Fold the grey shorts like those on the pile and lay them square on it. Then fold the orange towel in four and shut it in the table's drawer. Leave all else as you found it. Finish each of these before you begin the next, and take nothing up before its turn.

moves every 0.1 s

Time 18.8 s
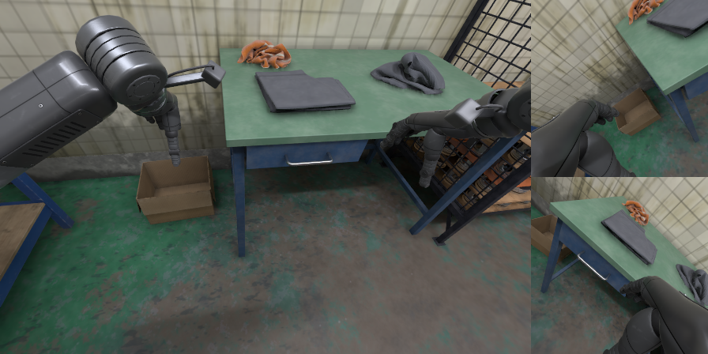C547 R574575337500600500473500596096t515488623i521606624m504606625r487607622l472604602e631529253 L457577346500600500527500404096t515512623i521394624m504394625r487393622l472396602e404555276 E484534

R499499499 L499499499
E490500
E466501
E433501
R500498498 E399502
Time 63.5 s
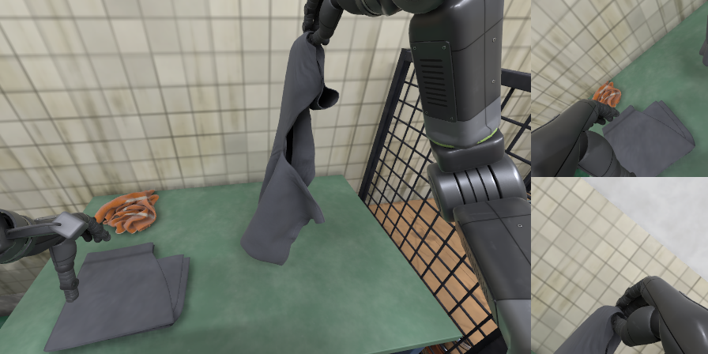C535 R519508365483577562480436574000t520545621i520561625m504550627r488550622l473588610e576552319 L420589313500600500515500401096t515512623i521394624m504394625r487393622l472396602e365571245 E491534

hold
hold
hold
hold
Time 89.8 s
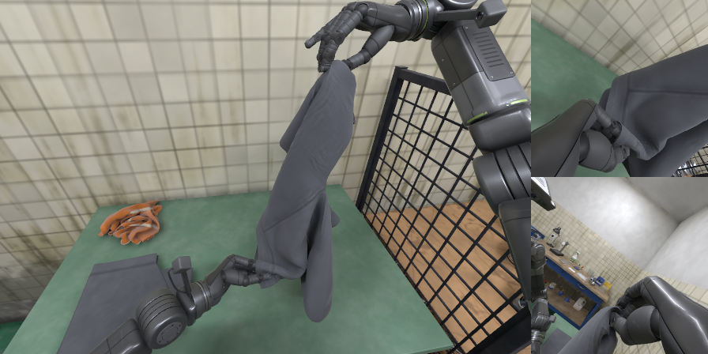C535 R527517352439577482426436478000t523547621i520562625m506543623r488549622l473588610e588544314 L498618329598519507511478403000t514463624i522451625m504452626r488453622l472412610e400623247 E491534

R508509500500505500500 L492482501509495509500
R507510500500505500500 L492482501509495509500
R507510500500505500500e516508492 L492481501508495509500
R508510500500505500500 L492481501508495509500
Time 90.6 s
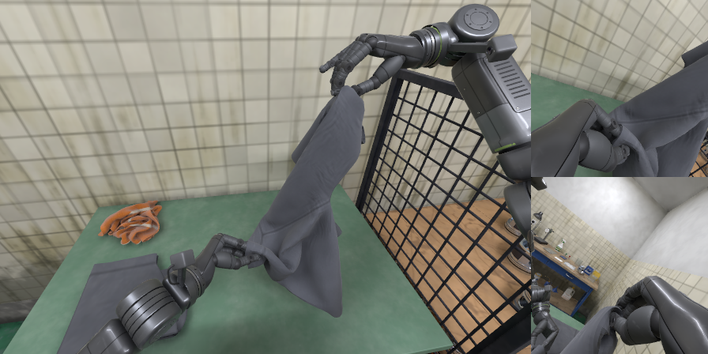C535 R533527354437577490424436490000t523547621i520562625m506543623r488549622l473588610e600552308 L492604332587541527528506404000t514463624i522451625m504452626r488453622l472412610e403624249 E491534

R508514500500508498500 L493477503505498512500
R507517501500508497500 L492475504504499513500
R507518502500508497500 L493473504504500513500
R507521502500509498500 L492471505504500513500
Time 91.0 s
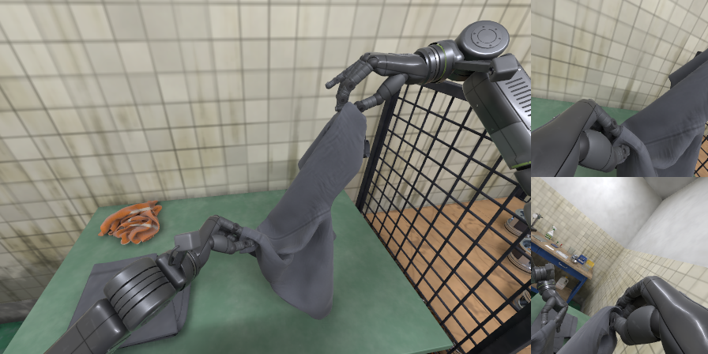C535 R537535356439579498421439499000t523547621i520562625m506543624r488549622l473588610e606556303 L489595334578554531527516405000t514463624i522451625m504452626r488453622l472412610e402618259 E491534

R508522501500509498500 L493469505504499513500
R508524501499508497500 L493467506504499513500
R507525502499508497500e515508484 L493467506504500512500
R506527503500508498500e515506484 L492467506504500512500
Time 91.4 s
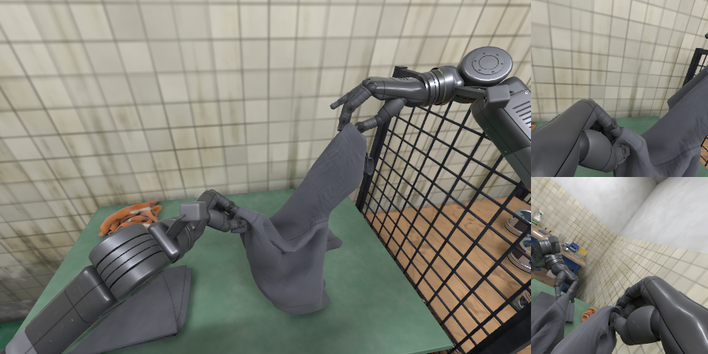C535 R540545357442581504419442509000t523547621i520562625m506543624r488549622l473588610e612560297 L486583337567565535523526406000t514463624i522451625m504452626r488453622l472412610e401609272 E491534

R506528503500508498500 L493467506504499512500
R505527503500508498500 L494466506504499512500e501467528
R505527503500508498500 L494467506504499511500e501466525
R505527503500507498500 L494466506504500511500
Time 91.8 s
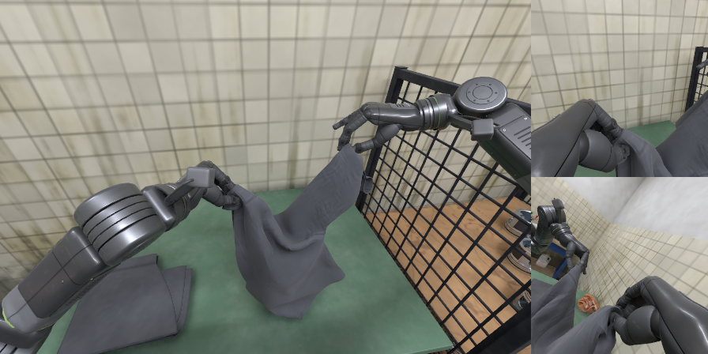C535 R543558359445583511419444518000t523547621i520562625m506543624r488549622l473588610e618564290 L483570341555574540520535408000t514463624i522451625m504452626r488453622l472412610e402596283 E491534

R505528503500507497500 L494467506503500510500
R505529503500507497500 L494466507503499510500
R505529503499507498500 L494467507503499510500
R505529503499507498500 L494467506503499510500
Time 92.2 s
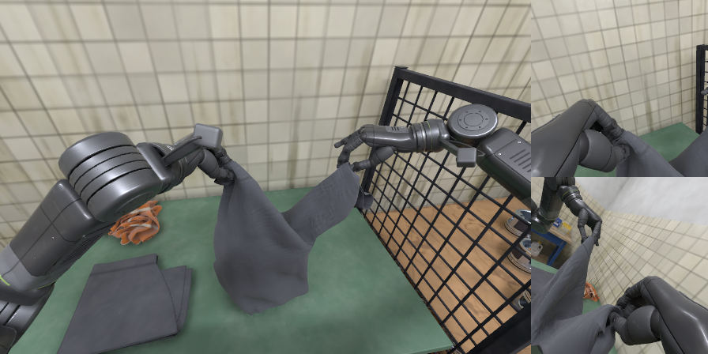C535 R546570362449585515420447527000t523547621i520562625m506543624r488549622l473588610e621566285 L481557344543579543515541410000t514463624i522451625m504452626r488453622l472412610e403583291 E491534

R504528503500506498500 L494467506503500510500
R504528503500506498500 L495466506504500510500
R504528503500506498500 L495466506504500509500
R504529503500507498500 L495466506503499509500
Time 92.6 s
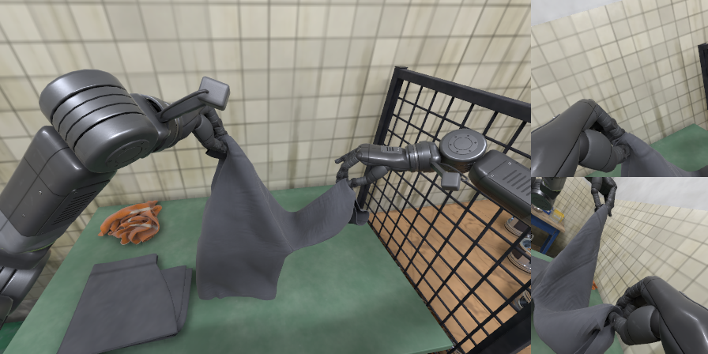C535 R548582364453586519421449534000t523547621i520562625m506543624r488549622l473588610e623569281 L478544347532582547509546412000t514463624i522451625m504452626r488453622l472412610e406570296 E491534

R504528503500506498500 L495467506503499509500
R503522502500505499500 L496474505503499508500
R502515501500503499500 L497481503502500505500
R500507499500502499500 L498490501501500502500
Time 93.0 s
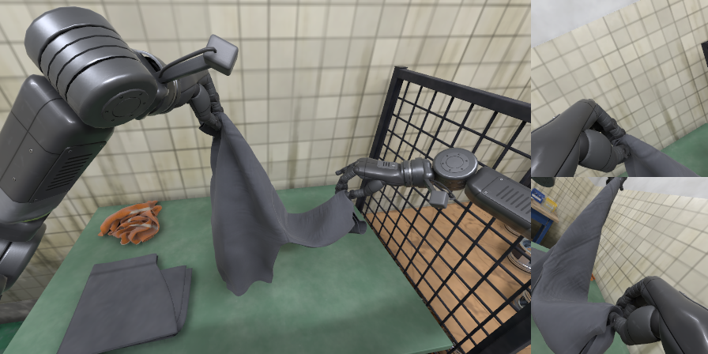C535 R549591365455587522422450539000t523547621i520562625m506543624r488549622l473588610e624571279 L477535350524584549505549413000t514463624i522451625m504452626r488453622l472412610e407560298 E491534

L498494499
R499499498 L498498498
hold
hold
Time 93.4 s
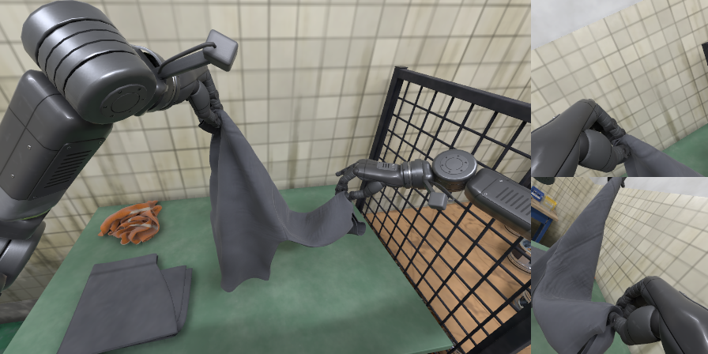C535 R549592365456587522422450539000t523547621i520562625m506543624r488549622l473588610e624571278 L477534350523584549505550413000t514463624i522451625m504452626r488453622l472412610e408559298 E491534

hold
R496501498500501500500
R492505497500502499500
R488510496500503499500e501498499
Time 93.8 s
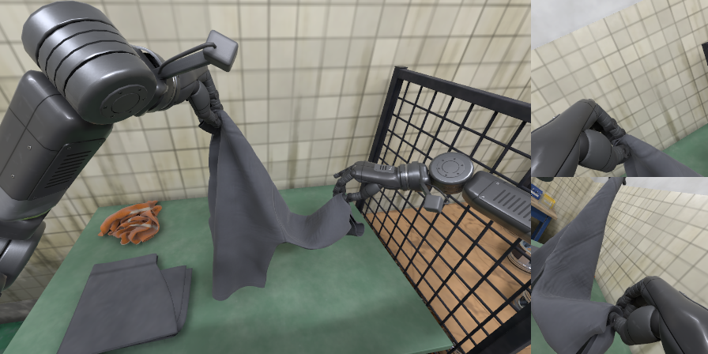C535 R547593364457587523423451541000t523547621i520562625m506543624r488549622l473588610e624571278 L477535350523584549505550413000t514463624i522451625m504452626r488453622l472412610e408559298 E491534

R485512496499505499500 Le497498499
R483514495499506499500
R482514495499506498500
R483515495499505498500
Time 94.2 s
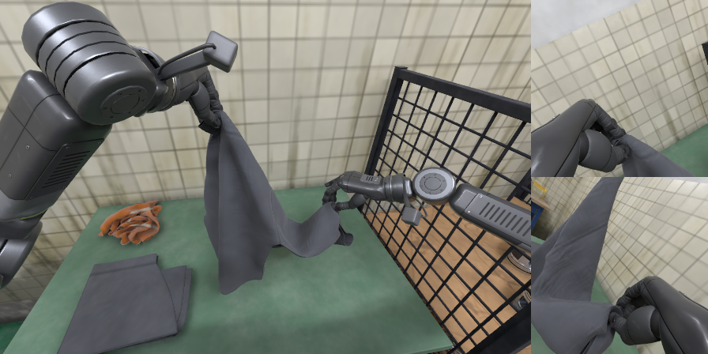C535 R541600363460588525425453547000t523547621i520562625m506543624r488549622l473588610e624570279 L477535350523584549505550413000t514463624i522451625m504452626r488453622l472412610e407559298 E491534

R484514495500505498500
R483514495500505499500
R483514495499505499500
R483514495499506499500
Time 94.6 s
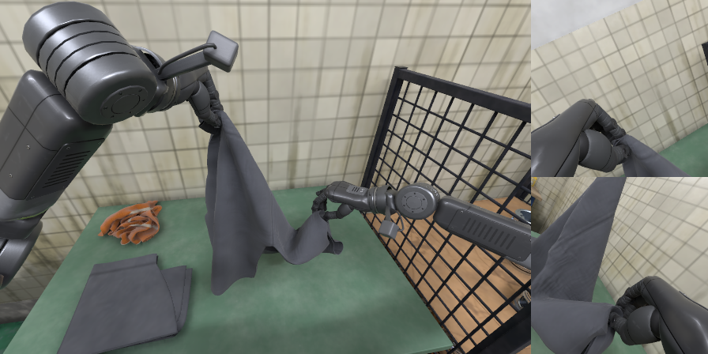C535 R535606362463589526428455553000t523547621i520562625m506543624r488549622l473588610e623571280 L477535350523584549505550413000t514463624i522451625m504452626r488453622l472412610e407559298 E491534

R482514495499506498500
R482514494499505498500
R484514495499505498500
R487512495500504499500
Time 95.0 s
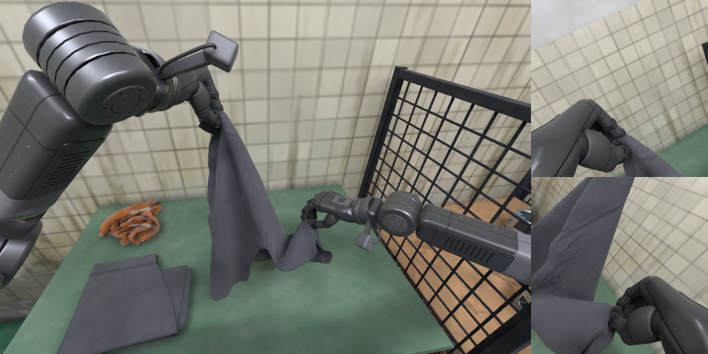C535 R529613360468591527431458559000t523547621i520562625m506543624r488549622l473588610e621573283 L477535350523584549505550413000t514463624i522451625m504452626r488453622l472412610e407559298 E491534

R491508497500504499500
R494502498
hold
hold
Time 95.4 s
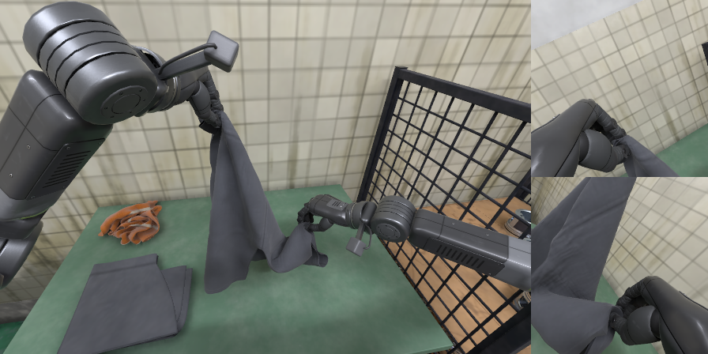C535 R527614360469591528432458561000t523547621i520562625m506543624r488549622l473588610e620576284 L477535350523584549505550413000t514463624i522451625m504452626r488453622l472412610e407559298 E491534

hold
hold
R500500499t497523487i500483493m499494496r499502500
Rt495507496i501493497m499506500r499511502l499500500
